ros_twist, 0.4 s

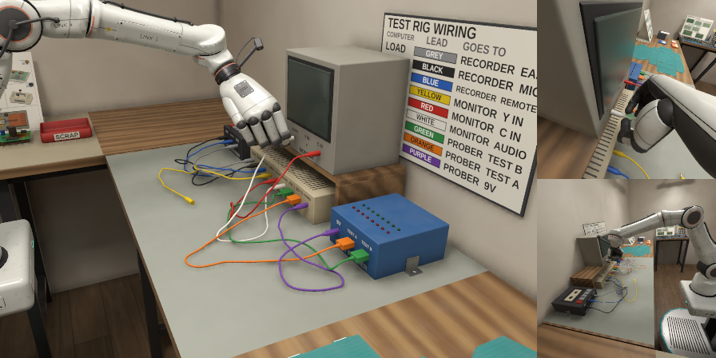R 777 -58 143, 42 2 -91, -1 -100 -2, 3, tips 24 49 155, 25 85 157, 9 62 105, -14 57 94, -30 56 84. Base. Camera 299 -1013 519, 39 83 -40, 90 -43 0

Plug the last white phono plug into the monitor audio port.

twist: {linear: {x: 0.004, y: -0.002, z: -0.002}, angular: {x: 0.00, y: 0.00, z: 0.00}}
gripper: {position: 0.000}
thumb: {thumb_x: 0.001, thumb_y: 0.011, thumb_z: 0.000}
index: {index_x: 0.002, index_y: -0.013, index_z: 0.001}
middle: {middle_x: 0.000, middle_y: 0.000, middle_z: 0.000}
ring: {ring_x: 0.000, ring_y: 0.000, ring_z: 0.000}
little: {little_x: 0.000, little_y: 0.000, little_z: 0.000}
cmd_vel: {linear: {x: 0.000, y: 0.000}, angular: {z: 0.000}}
